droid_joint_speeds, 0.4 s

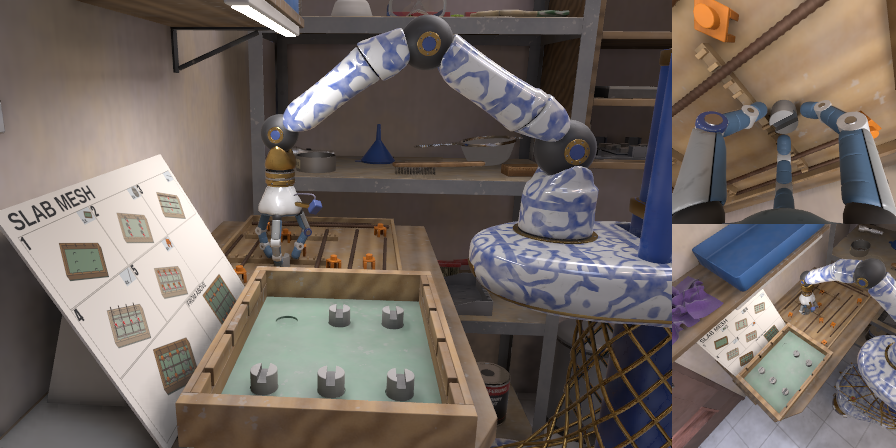R joints -5 49 -8 79 8 52 -33, 616 2 37, 0 0 -100, 88 47 0, 45, tips 0 -31 147, 26 15 147, -27 15 147. Torso joints 527. Base. Camera 448 1049 390, 5 -96 -26, -100 -5 1

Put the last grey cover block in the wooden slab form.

[0.00, 0.00, 0.00, 0.00, 0.00, 0.00, 0.00, 0.79, 0.000, 0.023, 0.000, -0.020, -0.012, 0.000, 0.020, -0.012, 0.000, 0.000, 0.000, 0.000, 0.000]
